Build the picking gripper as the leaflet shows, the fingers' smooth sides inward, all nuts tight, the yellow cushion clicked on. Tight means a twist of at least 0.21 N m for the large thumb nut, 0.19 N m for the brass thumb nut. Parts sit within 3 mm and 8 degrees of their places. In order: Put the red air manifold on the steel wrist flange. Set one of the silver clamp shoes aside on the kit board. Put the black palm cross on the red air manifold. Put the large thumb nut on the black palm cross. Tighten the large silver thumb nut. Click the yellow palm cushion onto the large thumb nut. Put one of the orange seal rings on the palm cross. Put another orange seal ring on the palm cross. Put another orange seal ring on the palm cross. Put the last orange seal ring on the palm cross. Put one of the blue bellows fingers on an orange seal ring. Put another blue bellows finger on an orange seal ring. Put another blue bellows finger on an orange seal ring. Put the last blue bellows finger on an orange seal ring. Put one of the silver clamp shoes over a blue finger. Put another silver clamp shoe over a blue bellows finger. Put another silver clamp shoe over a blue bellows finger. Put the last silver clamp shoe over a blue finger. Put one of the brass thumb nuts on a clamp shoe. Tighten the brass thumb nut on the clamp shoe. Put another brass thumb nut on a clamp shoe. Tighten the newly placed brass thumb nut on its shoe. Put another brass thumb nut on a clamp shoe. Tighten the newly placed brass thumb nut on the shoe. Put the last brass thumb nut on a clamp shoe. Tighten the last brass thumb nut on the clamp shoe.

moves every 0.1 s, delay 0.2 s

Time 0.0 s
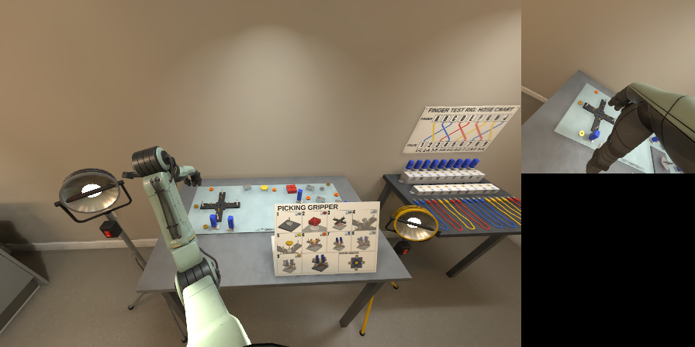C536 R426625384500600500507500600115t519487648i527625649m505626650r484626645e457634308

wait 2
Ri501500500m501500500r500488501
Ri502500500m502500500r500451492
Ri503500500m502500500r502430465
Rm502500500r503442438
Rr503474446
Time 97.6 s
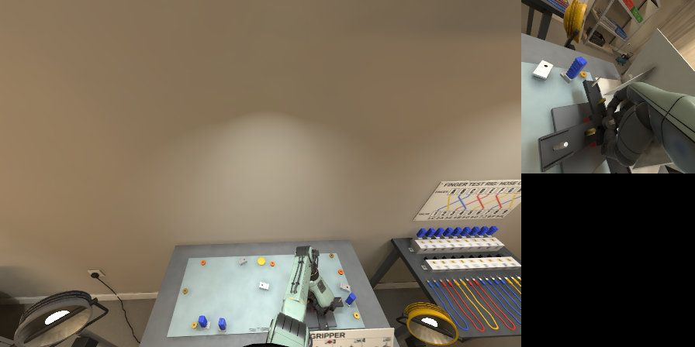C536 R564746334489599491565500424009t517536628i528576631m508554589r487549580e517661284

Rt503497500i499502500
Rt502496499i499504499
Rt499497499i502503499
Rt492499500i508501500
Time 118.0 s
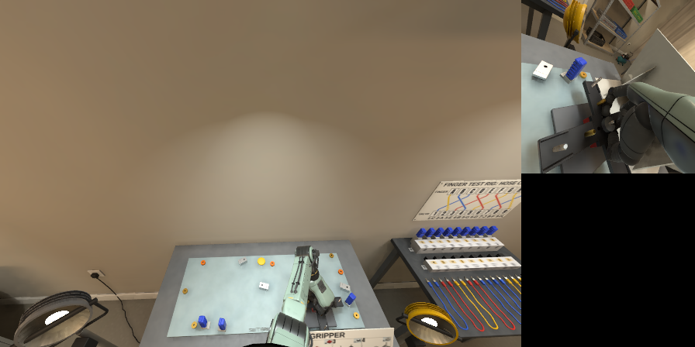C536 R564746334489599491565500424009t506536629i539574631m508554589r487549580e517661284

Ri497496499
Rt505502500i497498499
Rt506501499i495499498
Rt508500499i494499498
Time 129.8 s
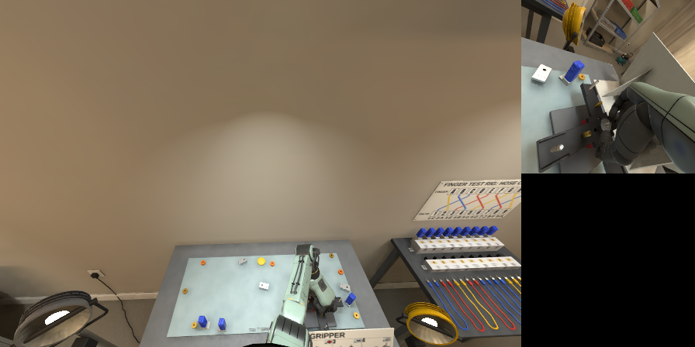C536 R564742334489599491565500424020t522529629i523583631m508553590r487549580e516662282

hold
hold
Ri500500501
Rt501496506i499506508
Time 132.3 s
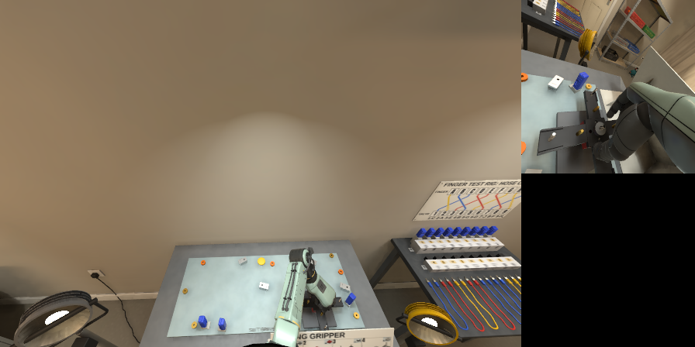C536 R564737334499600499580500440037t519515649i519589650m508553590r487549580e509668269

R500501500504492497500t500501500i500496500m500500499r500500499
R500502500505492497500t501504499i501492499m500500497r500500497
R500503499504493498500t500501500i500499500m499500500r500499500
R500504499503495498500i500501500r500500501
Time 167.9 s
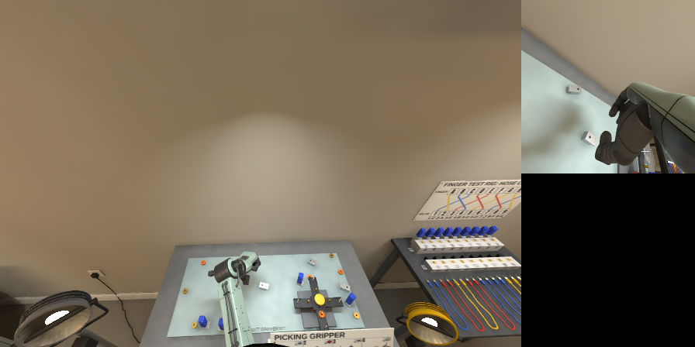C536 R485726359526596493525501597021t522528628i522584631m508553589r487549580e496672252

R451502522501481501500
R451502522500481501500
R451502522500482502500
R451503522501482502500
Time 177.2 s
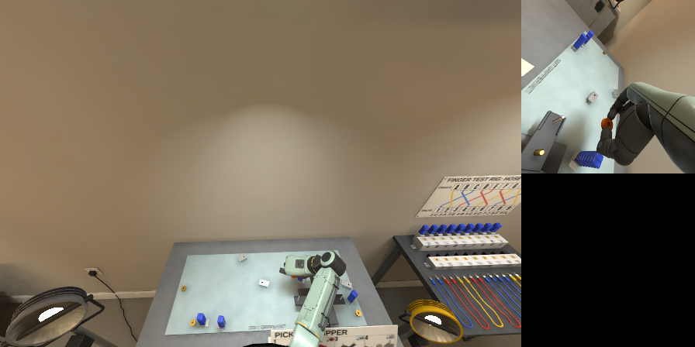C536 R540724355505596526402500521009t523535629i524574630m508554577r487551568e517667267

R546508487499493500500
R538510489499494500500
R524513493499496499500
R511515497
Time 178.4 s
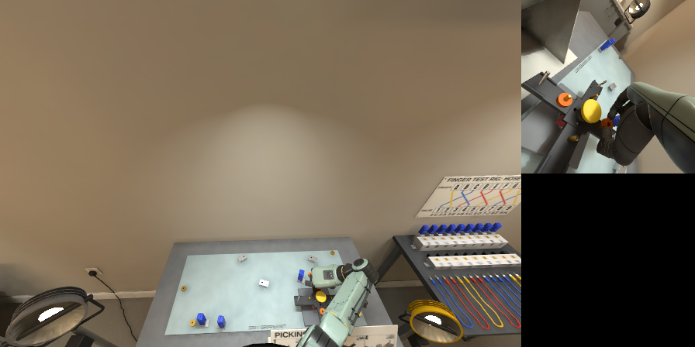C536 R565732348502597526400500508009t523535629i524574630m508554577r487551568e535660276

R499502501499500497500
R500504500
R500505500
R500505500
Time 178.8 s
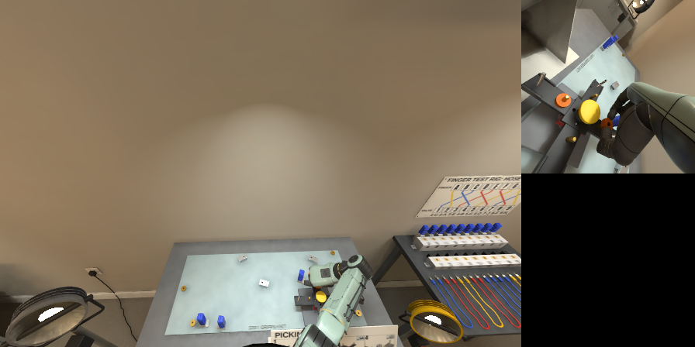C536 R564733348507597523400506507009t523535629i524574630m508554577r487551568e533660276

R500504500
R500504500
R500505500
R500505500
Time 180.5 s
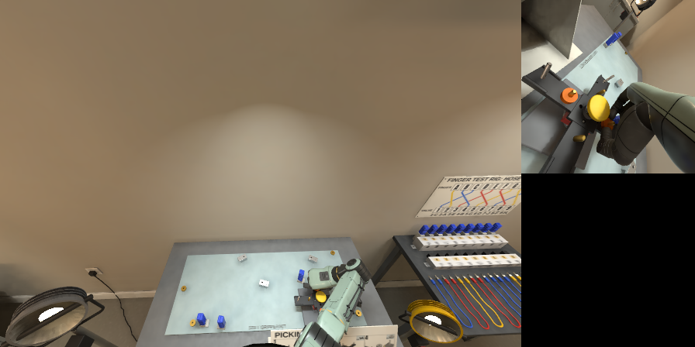C536 R564739348507597523400506507010t523535629i524574630m508554577r487551568e534659277

R500498500t500498500i500501500
R500492500t500495500i500506500m500500501r500500501
R500485501t500494501i499508500m500499506r500498505
R500475504499502501500t499497500m500498509r500499506
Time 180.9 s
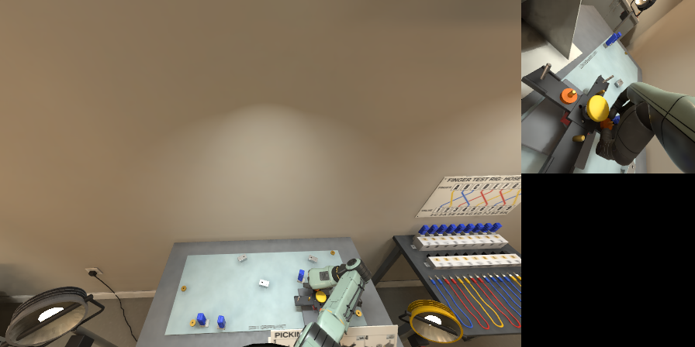C536 R564738348507597523400506507013t523533629i524576630m508554577r487551568e534659277

R500467508497504501500m500499509r500499506
R501467518495507502500m500500506r500499506
R501472527493511503500m500501504r500499505
R502482533491514504500r500499504
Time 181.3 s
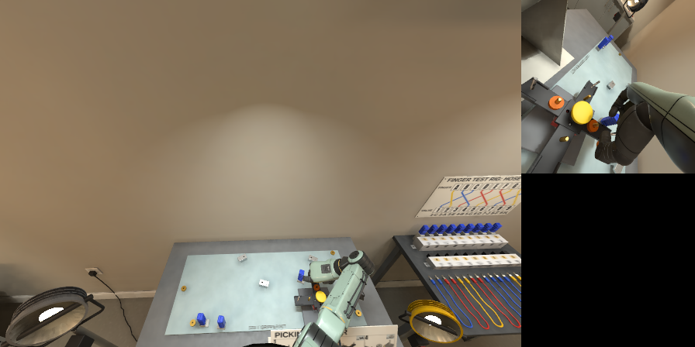C536 R564726351508598520401505512020t522529629i523583631m508552586r487550575e533660277

R502492533491514505500m500500501
R502498529493513505500
R502502524495511504500
R502506517497508502500
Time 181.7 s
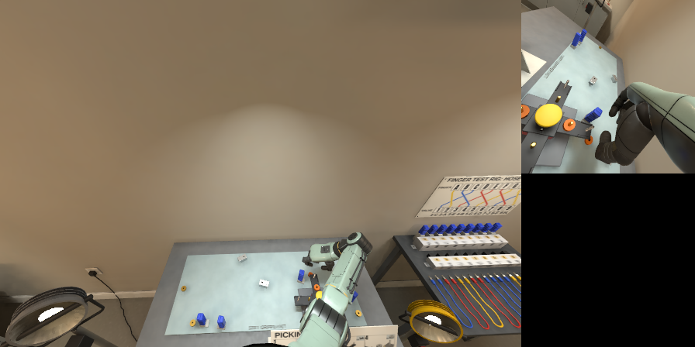C536 R565720363504600505405502531020t522529629i523584631m508553589r487548579e539652288

R502507512498505501500
R501505506
hold
hold
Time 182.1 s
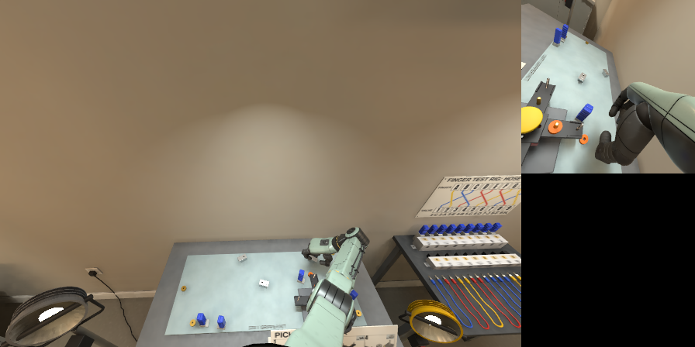C536 R566722370500600499409500541020t522529629i523584631m508552589r487548579e544643297

R499500499
hold
R500501500
R500504500e501503500
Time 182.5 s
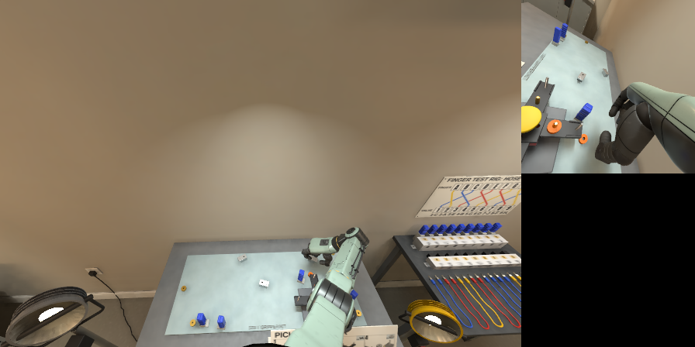C536 R566722370501600500409500541020t522529629i523584631m508552589r487548579e544643297

R500510500e500511500
R500517500e500518499
R500523500e501520500
R500526500e502519501
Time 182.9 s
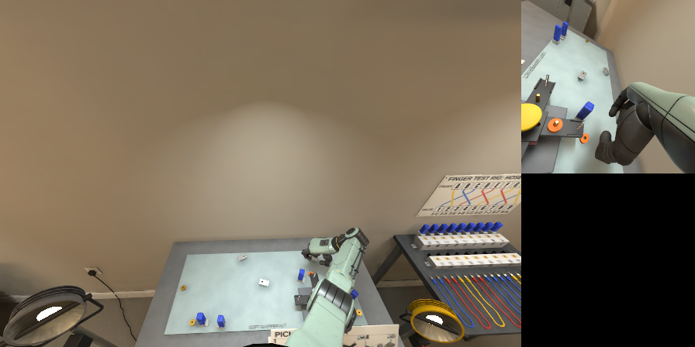C536 R566723370501600500409500541020t522529629i523584631m508552589r487548579e544642297

R500525500e501519501
R500521500e501520500
R500519500e500520500
R500518500e500520499
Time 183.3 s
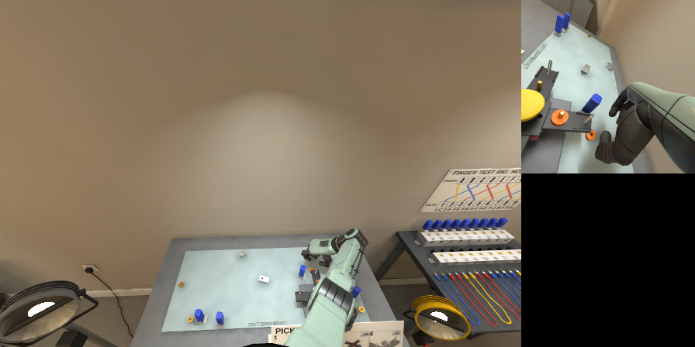C536 R565725370500600500409500541020t522529629i523584631m508552589r487548579e545641298

R500518500e500521499
R500520500e500521500
R500521500e500520500
R500519500e500520500
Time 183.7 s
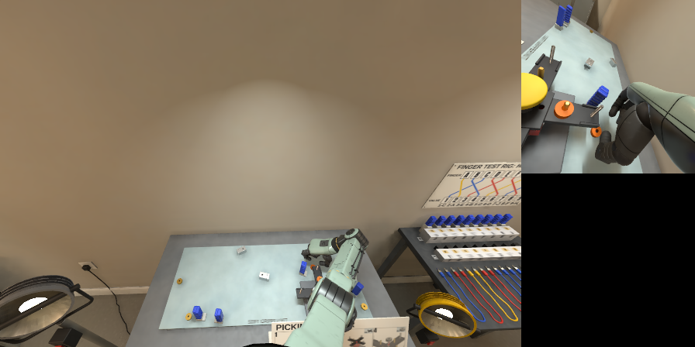C536 R566724370501600500409500541020t522529629i523584631m508552589r487548579e545641298

R500514500e499522498
R500507500e499517498
hold
hold
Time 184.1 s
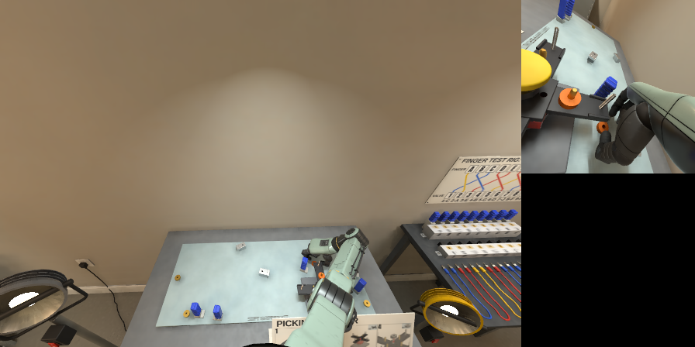C536 R566723370501600500409500541020t522529629i523584631m508552589r487548579e544642297

hold
hold
R500507500
R500512500
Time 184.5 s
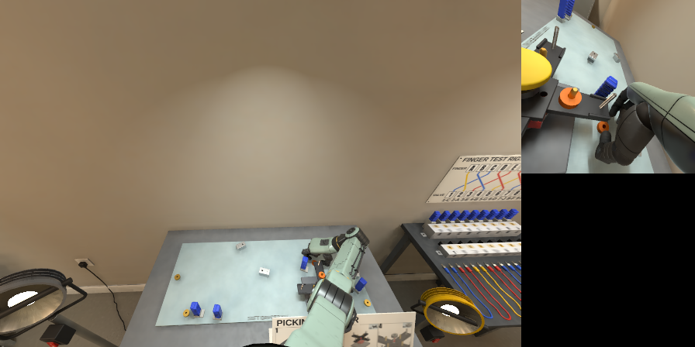C536 R566722370501600500409500541020t522529629i523584631m508552589r487548579e544643297

R500513500
R500510500
R500505500
hold
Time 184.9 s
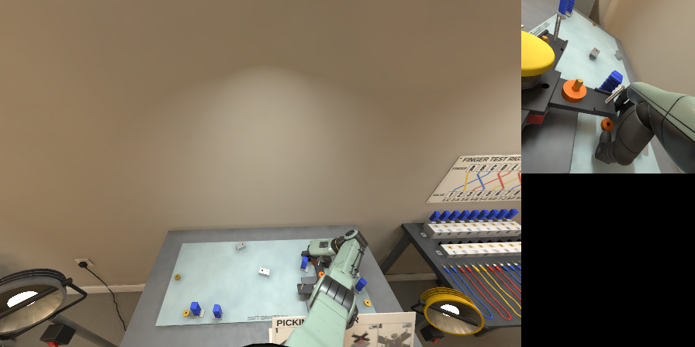C536 R566727370500600500409500541020t522529629i523584631m508552589r487548579e545641299

hold
Rt500504500i500496500
Rt500505500i500495500
Ri500495500
Ri500495500
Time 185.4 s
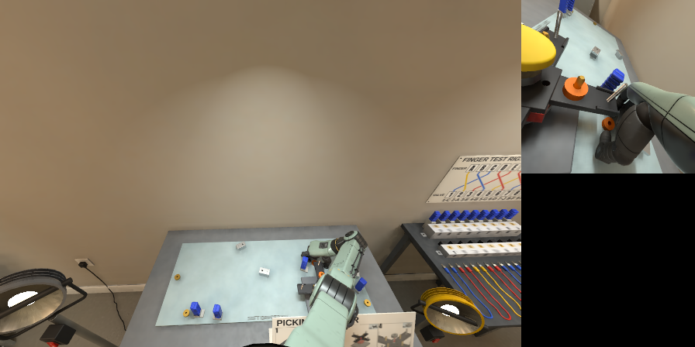C536 R566728370501600500409500541019t522530629i523583631m508552589r487548579e546640299

Rt500502500i501495500
Rt500502500i501495500
Rt500503500i501495500
Rt500500499i500499499
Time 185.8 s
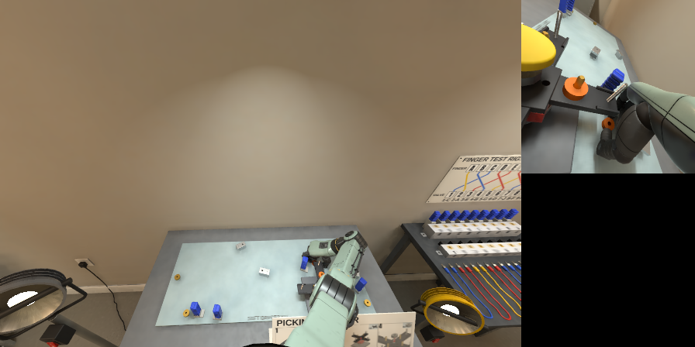C536 R566728370501600500409500541011t522534629i523576631m508552589r487548579e546640299

Rt500502498i500497498m500500497r500500497
Rt501503498m500500496r500500496
Rt501505498i501495498
Rm500500496r500500497
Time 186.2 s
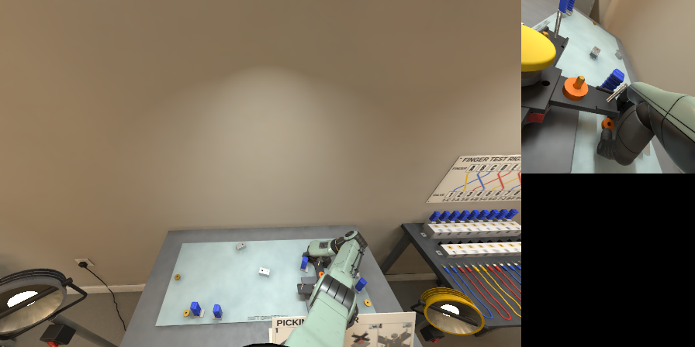C536 R566728370501600500409500541010t522534629i524574630m508552589r487548579e546640299

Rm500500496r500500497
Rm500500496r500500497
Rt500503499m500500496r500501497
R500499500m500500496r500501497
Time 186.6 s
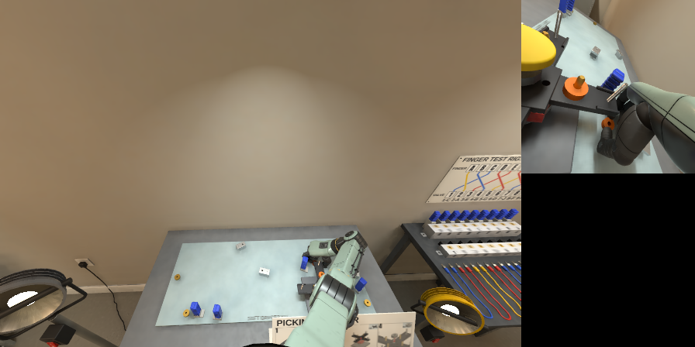C536 R566728370501600500409500541008t523536628i524574630m508553583r487549574e546640299

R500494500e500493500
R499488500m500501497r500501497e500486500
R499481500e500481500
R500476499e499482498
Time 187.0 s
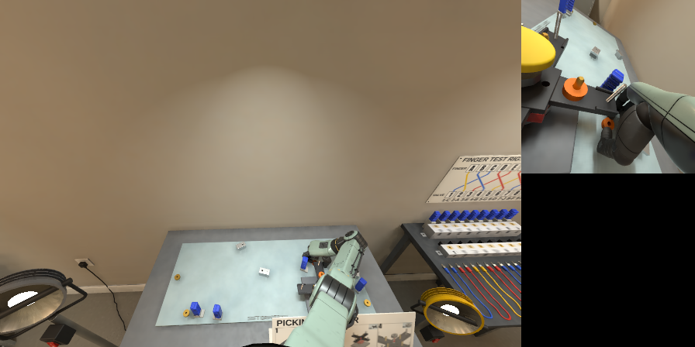C536 R566728370501600500409500541008t523536629i524574631m508553578r487550570e546640299

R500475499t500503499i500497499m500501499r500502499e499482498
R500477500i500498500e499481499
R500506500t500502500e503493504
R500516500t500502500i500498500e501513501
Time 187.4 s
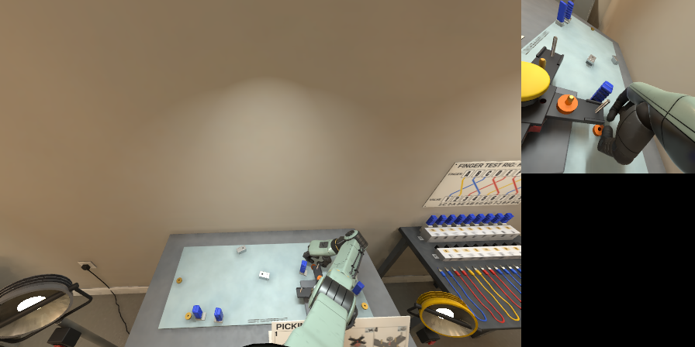C536 R566727370501600500409500541003t523539627i525569628m508554576r487551568e545641298

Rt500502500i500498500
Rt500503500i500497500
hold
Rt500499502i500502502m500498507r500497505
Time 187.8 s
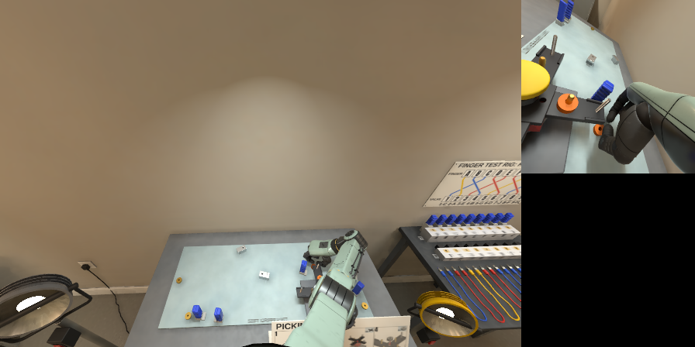C536 R565727370500600500409500541000t523542627i525567629m508554576r487552568e545641298

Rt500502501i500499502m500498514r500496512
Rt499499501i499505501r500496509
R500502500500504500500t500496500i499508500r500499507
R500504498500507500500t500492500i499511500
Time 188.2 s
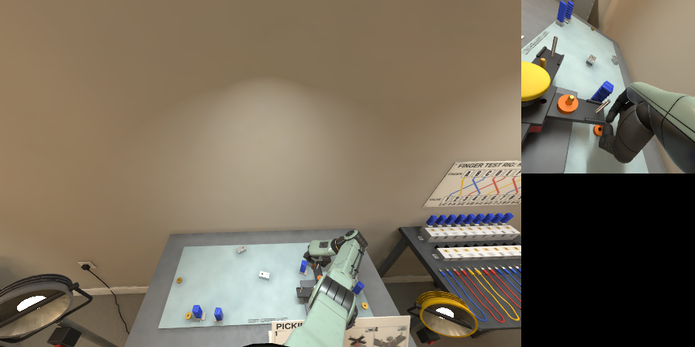C536 R566727370501600500409500541000t523543628i525566630m508552583r487549573e545641299

R500505497500506501500t500490500i499511500
R500505498t500490500i499510500
R500504499t500492501i499507500
Rt500496500
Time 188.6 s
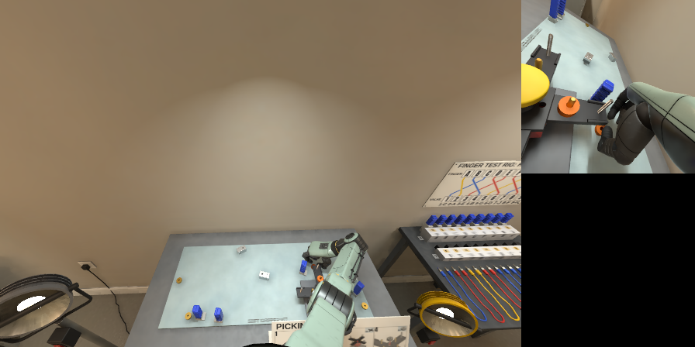C536 R566728370500600500412500547010t522536628i524577630m508552589r487548580e544644296

hold
hold
R501507500
R501515500
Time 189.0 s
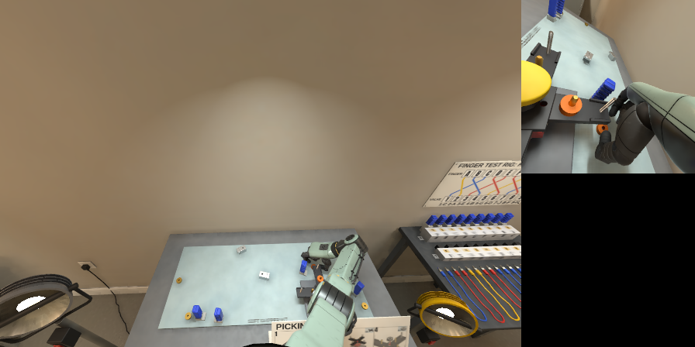C536 R566729369500600500412500547020t522529629i523584630m508552589r487548580e544644296

R501516500
R501513500
R501506500500500499500
hold
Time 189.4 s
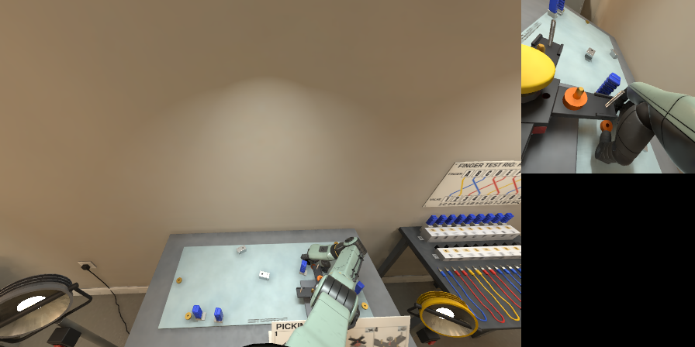C536 R566734369499600500412500547020t522529628i523584630m508552589r487548580e547639299

hold
hold
R500501500t500501500i500498500
Rt500505500i500495500
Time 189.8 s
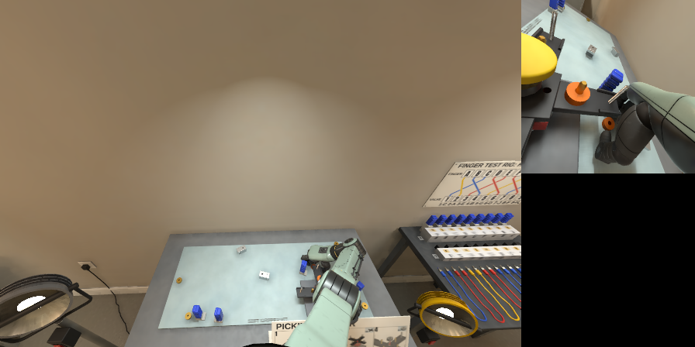C536 R566736369500600500412500547020t522529628i523584630m508552589r487548580e548638301

hold
Ri501495500
Ri501495500
Rt500501500i501495500
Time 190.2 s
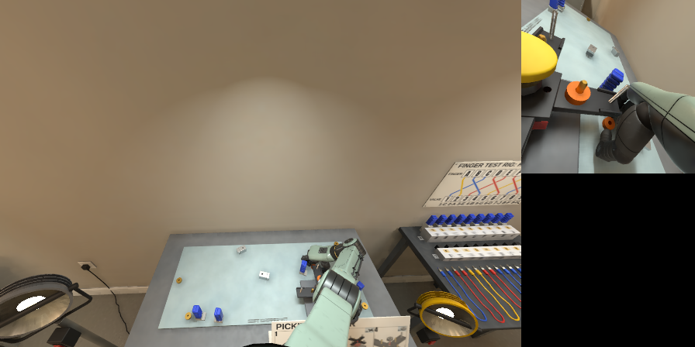C536 R566736369500600500412500547015t522532628i523580631m508552589r487548580e548637301

Rt500502500i500495500
Rt500503500i500495500
Rt500500499i500499499r500501499
Rt500502499i500497498m500500497r500500497
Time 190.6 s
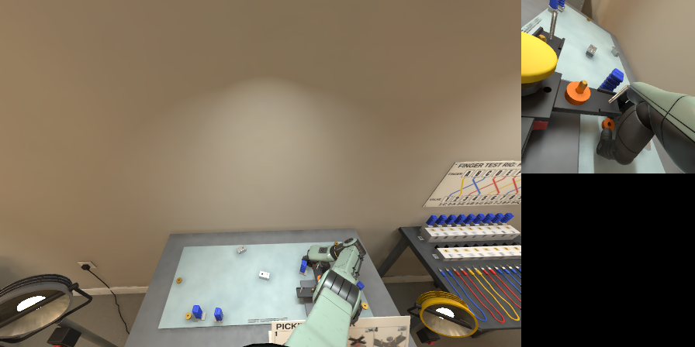C536 R566736369500600500412500547010t522534629i524575631m508552589r487548580e548637301

Rt501503498i501497497m500500496r500500496
Rt501505499i501496499
Rt500504499i501495499m500500496r500500496
Rm500500496
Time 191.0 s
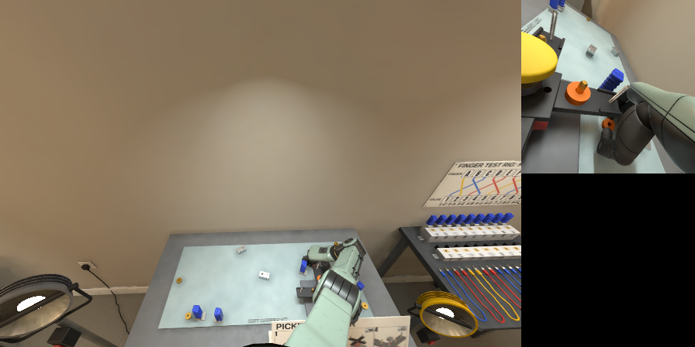C536 R566736369500600500412500547009t522535628i524574630m508552587r487548577e548637301

Rm500500496r500500497
Ri501495498m500500496r500501497
R500496500e500496500
R500489500m500500496r500501497e500489500
